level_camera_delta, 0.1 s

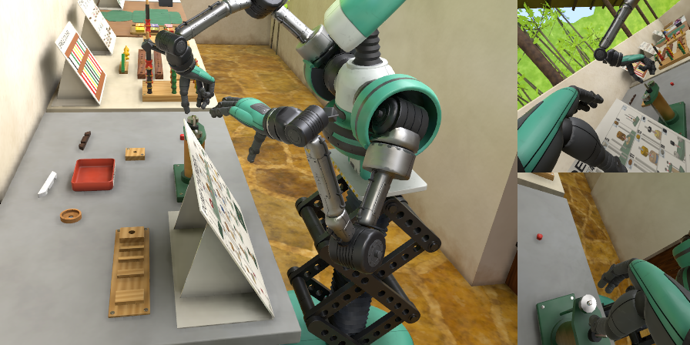R -148 492 1327, 1 100 0, 56 0 83, 44, tips 15 18 124, 24 76 125, 6 76 125, -10 40 66, -21 39 60. L -16 419 979, -40 80 45, 54 60 -59, 96, tips 15 12 123, 21 -106 124, 4 -106 125, -13 -107 122, -28 -104 102. Base. Camera 1536, 3 46 89, 100 -7 0

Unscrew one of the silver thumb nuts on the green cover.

R499503501500500500501t500500500i500500500m500500500r499500500l500500500 L500500500 B500500500
